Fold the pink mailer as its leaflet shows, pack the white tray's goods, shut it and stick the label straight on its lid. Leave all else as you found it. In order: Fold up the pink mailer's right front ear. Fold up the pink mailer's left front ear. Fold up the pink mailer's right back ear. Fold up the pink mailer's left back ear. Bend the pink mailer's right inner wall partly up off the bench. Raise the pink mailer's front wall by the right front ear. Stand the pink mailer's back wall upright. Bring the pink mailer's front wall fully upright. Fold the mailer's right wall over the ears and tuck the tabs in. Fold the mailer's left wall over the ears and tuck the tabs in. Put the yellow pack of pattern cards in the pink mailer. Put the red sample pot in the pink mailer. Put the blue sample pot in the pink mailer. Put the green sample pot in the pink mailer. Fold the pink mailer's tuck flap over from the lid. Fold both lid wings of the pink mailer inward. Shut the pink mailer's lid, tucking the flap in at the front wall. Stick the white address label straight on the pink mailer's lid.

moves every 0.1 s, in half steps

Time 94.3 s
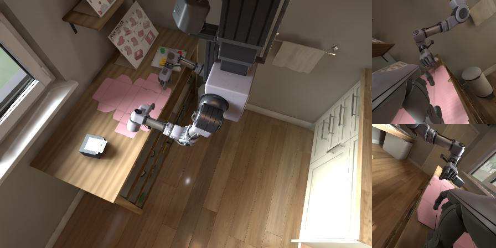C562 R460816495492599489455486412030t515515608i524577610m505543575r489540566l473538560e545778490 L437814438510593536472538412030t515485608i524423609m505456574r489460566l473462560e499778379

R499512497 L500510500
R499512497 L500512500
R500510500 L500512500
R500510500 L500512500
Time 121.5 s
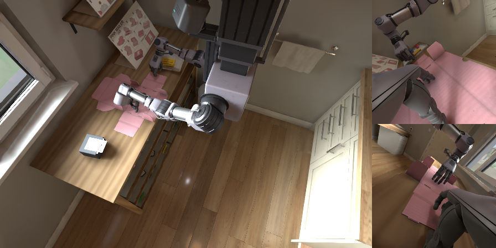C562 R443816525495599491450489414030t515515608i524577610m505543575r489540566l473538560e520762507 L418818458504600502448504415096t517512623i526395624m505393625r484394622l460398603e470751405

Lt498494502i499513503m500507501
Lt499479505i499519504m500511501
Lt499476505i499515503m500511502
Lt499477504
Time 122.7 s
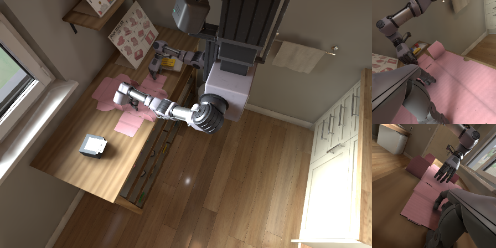C562 R441821522495599491450489414030t515515608i524577610m505543575r489540566l473538560e518763504 L418817458503600500448502414086t515503625i525404627m505399625r484394622l460398603e470750406

R496498480497500501500 Lt500508498
R496490485494500504500 Li501494498m500495500
R496482485491500505500t501502500
R497476483488500506500t501504499 Lm500494501
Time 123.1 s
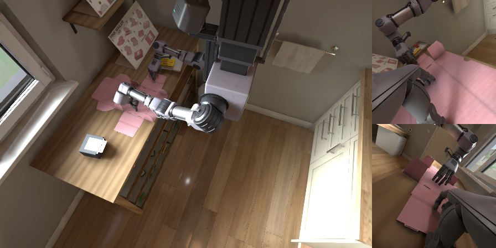C562 R440819520493599488450486414033t515512610i524577610m505543575r489540566l473538560e518763503 L418817458503600501448502415093t516507624i526398626m505400624r484394622l460398603e470750406

R497474483488500507500 Lt499504500
R496474480485498508500t501506497
R495472478482498509500 L510520494t500502500i500496499
R493470477482500509500t501505497
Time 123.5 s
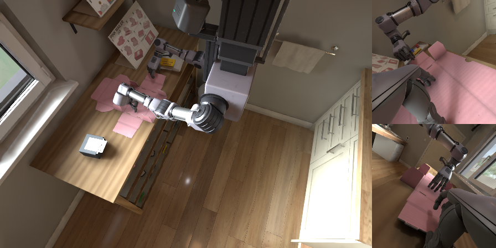C562 R439812517487597479452475416031t516514609i524577610m505543575r489540566l473538560e520763506 L417817458503600502448503415096t515512623i526398626m505404625r484394622l460398603e470750405

R493474472480500510500t501505498
R492482470482500509500
R492488470485500508500
R496498476488500506500t500503499
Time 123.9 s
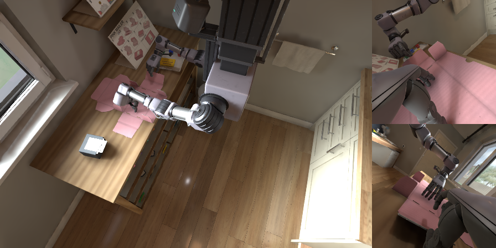C562 R437806514481593469454464419028t517517607i524577610m505543575r489540566l473538560e522763507 L417817458504600502448504415096t515513623i526395625m505405625r484394622l460398603e470750405

R503508490
R509510509498502499500t499500500
R515512525t498498501
R519520538503500499500
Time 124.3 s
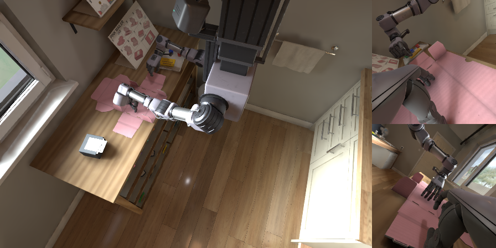C562 R438807515481593468453463420027t516518607i524577610m505543575r489540566l473538560e523762509 L417817457503600502448503414096t515511623i526395625m505402625r484394622l460398603e470750405

R521530544504500497500t499497501
R518532533504500497500t500498501
R514528522504500497500
R508516511
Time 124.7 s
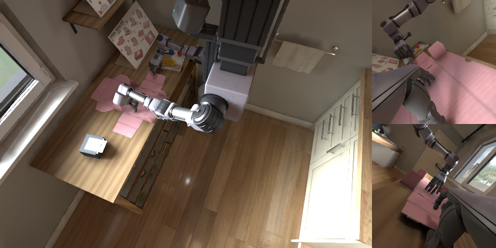C562 R441813523483594470453465419030t515516608i524577610m505543575r489540566l473538560e521760512 L417817458503600502448503414096t515512623i526395625m505403625r484394622l460398603e470750405

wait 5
R504502500
hold
R504502500
hold
hold
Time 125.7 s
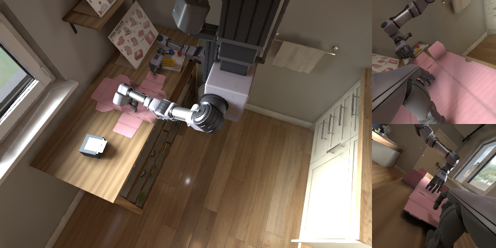C562 R441814523483594470453466419030t515515608i524577610m505543575r489540566l473538560e521759512 L417817458503600502448503414096t515512623i526395625m505403625r484394622l460398603e470750405

R503510495499500502500 L512522497
R501520489496502503500
R498522481492502503500
R494518480488500506500
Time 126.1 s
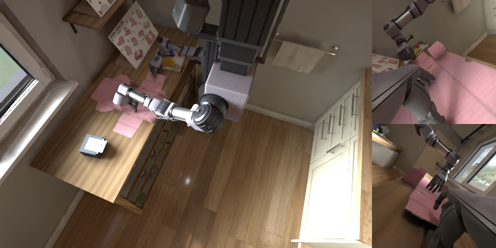C562 R441817521481593468453462420030t515515608i524577610m505543575r489540566l473538560e520760511 L417817458503600502448503414096t515512623i526395625m505403625r484394622l460398603e470750405

R493508477490500506500
R493498477494500504500
R494486475495500502500
R493472477496500503500
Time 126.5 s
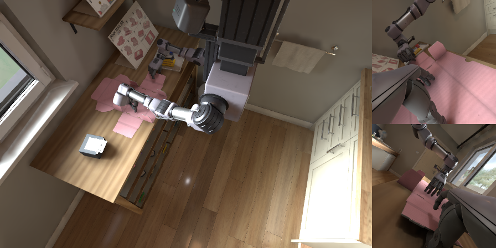C562 R438816515478590462454456423030t515515608i524577610m505543575r489540566l473538560e520761509 L417817458503600502448503415096t515512623i526395625m505403625r484394622l460398603e470750405

R497462479
R495454478497500501500
R493452477
R492456474t501500500
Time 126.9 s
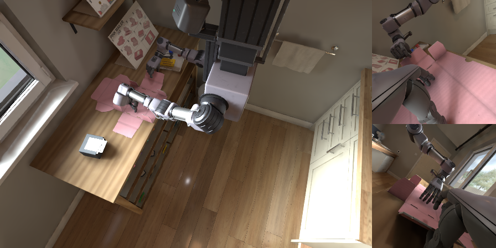C562 R437808511477589461455455423030t515515609i524577610m505543575r489540566l473538560e523764507 L417817458503600502448503415096t515512623i526395625m505403625r484394622l460398603e470750405

R489460463
R485464457497500501500
R483466452 L512522497
R482468449497500501500
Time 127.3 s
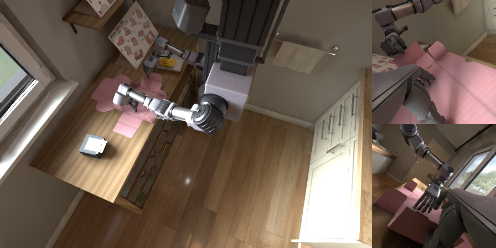C562 R433798502476589460455454424030t516515609i524577610m505543575r489540566l473538560e523766503 L417817458503600502448503415096t515512623i526395625m505403625r484394622l460398603e470750405

R481470447496500503500
R483474447495500502500
R482480445495500502500
R480486444495500502500
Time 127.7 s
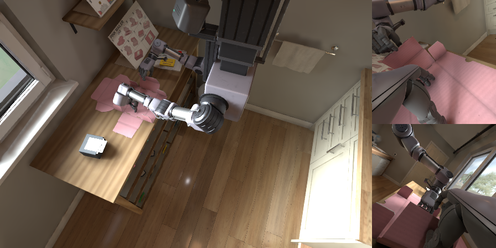C562 R428791490475587458456451425030t516515608i524577610m505543575r489540566l473538560e521768496 L417817458503600502448503415096t515512623i526395625m505403625r484394622l460398603e470750405

R481492447496500503500
R484498455497500501500
R493500472497500501500
R502496496
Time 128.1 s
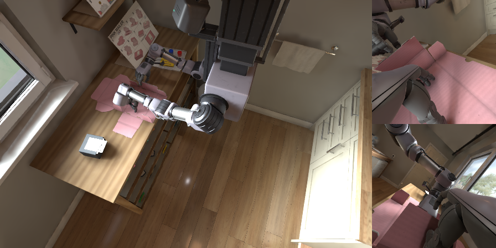C562 R424790480474586456456449426030t516515609i524577610m505543575r489540566l473538560e518769489 L417817458503600502448503415096t515512623i526395625m505403625r484394622l460398603e470750405

R516490527503500499500
R524482552t499501500
R529470560504500497500
R527460560504500495500
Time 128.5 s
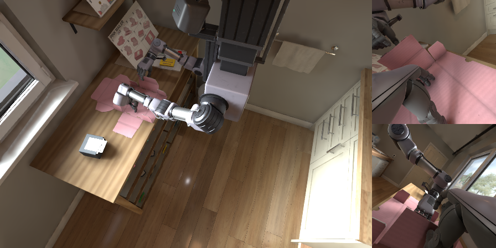C562 R428786490475587458456451425030t515515609i524577610m505543575r489540566l473538560e520768497 L417817458503600502448503415096t515512623i526395625m505403625r484394622l460398603e470750405

R521464544504500497500t500500499
R515476529
R508488515501500498500t501500500
R505496507
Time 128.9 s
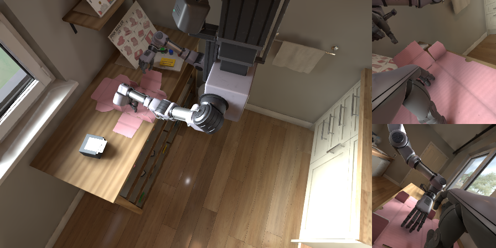C562 R431780497476588459455453424029t515516608i524577610m505543575r489540566l473538560e522765503 L417817458503600502448503415096t515512623i526395625m505403625r484394622l460398603e470750405

hold
hold
R510506494504502502500t500501500i500498500
R519510485508502506500t500505500i500495500
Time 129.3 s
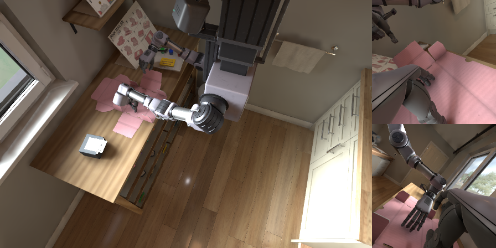C562 R431780496475589461455454424029t516516608i524577610m505543575r489540566l473538560e523766503 L417817458503600502448503415096t515512623i526395625m505403625r484394622l460398603e470750405

R534516472514504511500t500508500
R546522460522506515500t500506500i500495500
R557528452526508519500i500495500
R558530448528510520500
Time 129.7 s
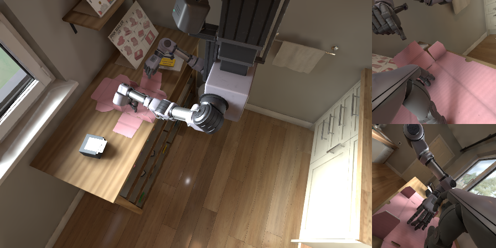C562 R439784489464590475456460419019t516523608i523570610m505543575r489540566l473538560e536775494 L417817458503600502448503415096t515512623i526395625m505403625r484394622l460398603e470750405

R560538449528510520500t500501500i500497500
R557544450526508519500t500502500
R549552459524508516500t500499500
R540556468518506513500t500502499i500496498m500500498r500500499l500500499
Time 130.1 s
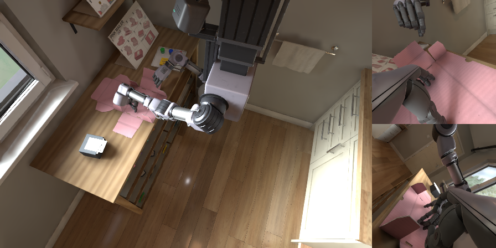C562 R450793479450586496455471415016t516524608i523567610m505543575r489540566l473538560e552782471 L417817458503600502448503415096t515512623i526395625m505403625r484394622l460398603e470750405

R526548479512502508500t499500500i500500499m500500499r500500499
R513534491507502503500t500501500i500499500
R506518496i500502501m500500501r500500501
R507508499r500500501l500500501
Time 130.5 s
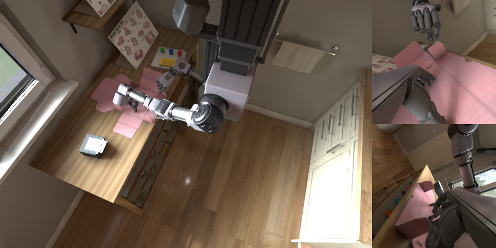C562 R453801477446584502455474415015t516525608i523566609m505543574r489540565l473538559e558782462 L417817458503600502448503415096t515512623i526395625m505403625r484394622l460398603e470750405

hold
hold
R502508501501500498500
R502518501504500497500
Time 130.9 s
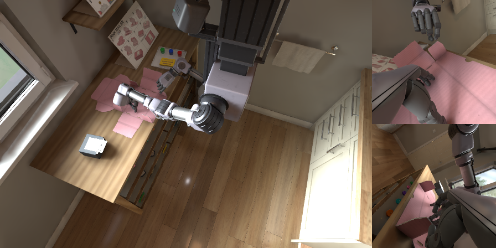C562 R453802477447584503455474415015t516525608i523567609m505543574r489540566l473538560e558782462 L417817458503600502448503415096t515512623i526395625m505403625r484394622l460398603e470750405

R504530502509500495500
R504536500510500494500
R504532500509500495500
R504522502506500496500
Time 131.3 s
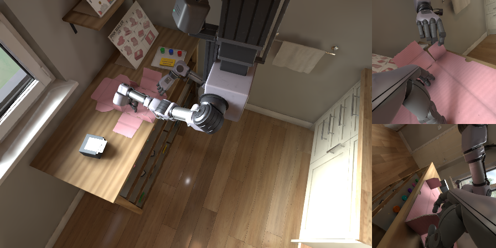C562 R453807477449586507454480413015t516525608i523567609m505543574r489540566l473538560e557782459 L417817458503600502448503415096t515512623i526395625m505403625r484394622l460398603e470750405

R504512502
R504506500
hold
hold
Rt500504500i500497500
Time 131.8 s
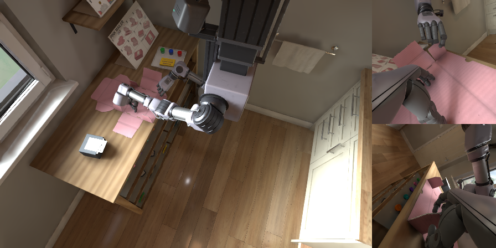C562 R453809477450586509454482413015t516525608i523567609m505544574r489540566l473538560e556782458 L417817458503600502448503415096t515512623i526395625m505403625r484394622l460398603e470750405

Rt500505500i500495500
hold
Ri500495500
Rt500501500i500495500
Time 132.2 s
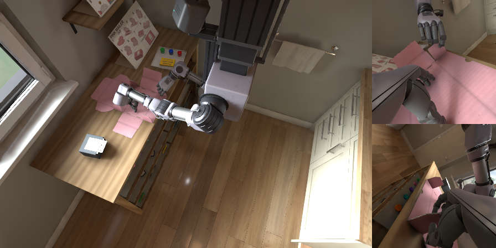C562 R453809477450586509454482413008t516530608i522562609m505544574r489540566l473538560e556782458 L417817458503600502448503415096t515512623i526395625m505403625r484394622l460398603e470750405

Rt500502500i500495500
Rt499503500i499495500
Rt499504500i499495500
Rt500504500i500495500
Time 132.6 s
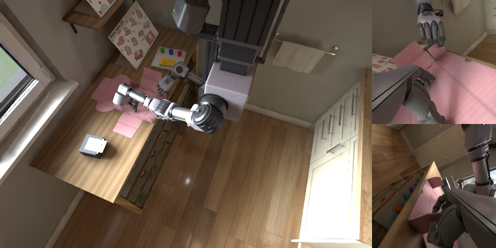C562 R453809477450586509454482413002t515533608i522556610m505544574r489540566l473538560e556782458 L417817458503600502448503415096t515512623i526395625m505403625r484394622l460398603e470750405

Rt500504500i500499500
Rt500504500i500501500
Rt500504500
Rt500504500
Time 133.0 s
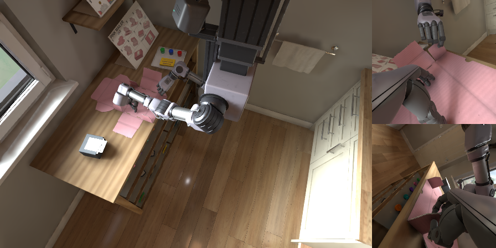C562 R453809477450586509454482413000t515537608i522556610m505543573r489540566l473538560e556782458 L417817458503600502448503415096t515512623i526395625m505403625r484394622l460398603e470750405

Rt500504500
Rt500504500
Rt501501499i500497499l500500499
Rt501504497i499493496m500500498r500500497l500500498
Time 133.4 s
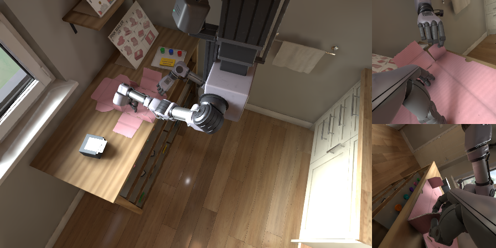C562 R453809477450586509454483413000t515540609i522556610m505544574r489540566l473538560e556782458 L417817458503600502448503415096t515512623i526395625m505403625r484394622l460398603e470750405

Rt501508495i499490494m500500497l500500497
Rm500500497r500500497
R504504500t502510495i499491495m500500497r500500497l500500498
R502502501m500500497r500500497l500500498
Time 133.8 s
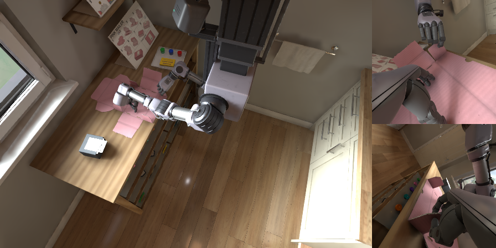C562 R453809477450586509454483413000t515540608i521554609m505544570r489540563l473538557e556782458 L417817458503600502448503415096t515512623i526395625m505403625r484394622l460398603e470750405

R499500502499498497500m500500497r500500497l500500498
R493496505496498494500t502509495m500500497r500500497l500500498
R483490512495498491500
R474486516493498488500m500500497r500501497l500501498
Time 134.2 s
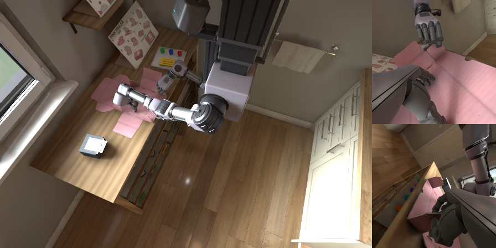C562 R452808478454588507454483413000t516541607i521554609m505544566r489540559l473538554e552782461 L417817458503600502448503414096t515512623i526395625m505403625r484394622l460398603e470750405

R466488519492498485500
R459490520490496484500
R457496519490496484500t501508496m500501498r500501499l500501498
R459502520492498485500
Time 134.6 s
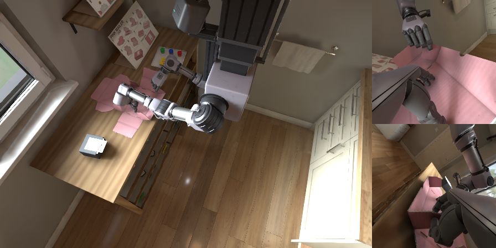C562 R445806481463593501455483413000t516541607i521554609m505544564r488541557l473539553e540781469 L417817458503600502448503414096t515512623i526395625m505403625r484394622l460398603e470750405

R460510519492498485500
R460516519491496482500
R465522517491496482500
R471526515492498485500
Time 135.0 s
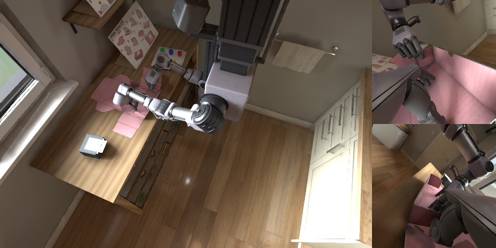C562 R436808485476597493455483413000t516541607i521554609m505545563r488542556l472539551e527776476 L417817458503600502448503415096t515512623i526395625m505403625r484394622l460398603e470750405

R476528513493498488500
R482528509495498491500
R490522506496500494500
R496516503
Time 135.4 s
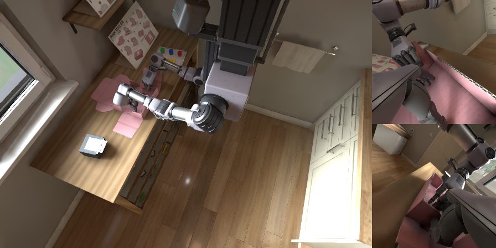C562 R432813487483598489455483413000t516541607i521554609m505545563r488542556l472539551e520773480 L417817458503600502448503415096t515512623i526395625m505403625r484394622l460398603e470750405

hold
R502508501500500500500t500507498r500501500l500501500
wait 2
R504502500
hold
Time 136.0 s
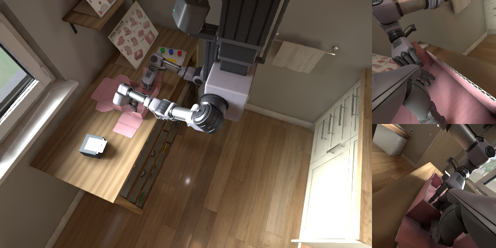C562 R431813487484598489454482413000t515541607i521553609m505545563r488543556l472540551e520773480 L417817458503600502448503414096t515512623i526395625m505403625r484394622l460398603e470750405

Rt502508497
hold
R504502500
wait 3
Rt502507497i500493495
Rt501503499i500497498
Rt500499500i500500501
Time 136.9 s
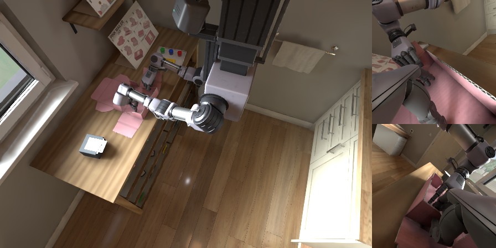C562 R432813487484598489454482413000t515541608i521554609m505545563r488543556l472540551e520773480 L417817458503600502448503415096t515512623i526395625m505403625r484394622l460398603e470750405

Ri500501500
Rt500499500
Rt500499500i500501499
Rt500497500i500502500
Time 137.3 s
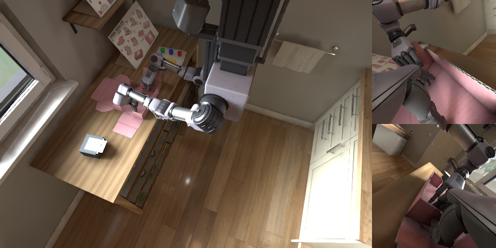C562 R432813487484598489454482413000t514539608i522555609m505545562r488543556l472540551e520773480 L417817458503600502448503415096t515512623i526395625m505403625r484394622l460398603e470750405

Rt500493500i500507500m500500502r500499502l500499502
Rt501490500i501509500m500500505r500499505l500499504
Rt501489501i501510500m500499507r500497506l500499504
Rm500499511r500498506l500499505
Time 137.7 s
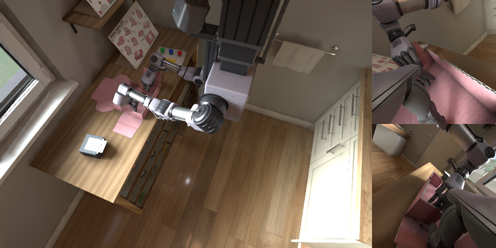C562 R431813487484598489454482413010t515530608i522564609m505545566r488541561l473539555e520773480 L417817458503600502448503415096t515512623i526395625m505403625r484394622l460398603e470750405

R504504500r500499505
Rm500500508l500499503
Rm500500508l500499502
Rr500500501
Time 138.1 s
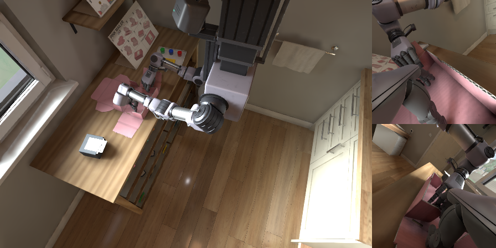C562 R431813487484598489454482413015t515526609i523567609m505544578r489540565l473538559e520772480 L417817458503600502448503415096t515512623i526395625m505403625r484394622l460398603e470750405

hold
R504502502m500501501
R503490504
R504474502m500501500
